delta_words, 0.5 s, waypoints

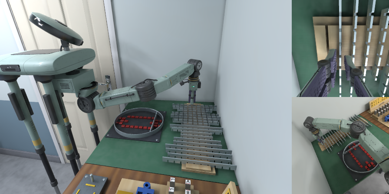R 277 501 997, -1 100 1, -23 0 -97, 15. Base. Camera 1444, -3 41 91, 100 7 0

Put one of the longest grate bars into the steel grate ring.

R right 16 down 21 near 3 tipaway 0 B500500500
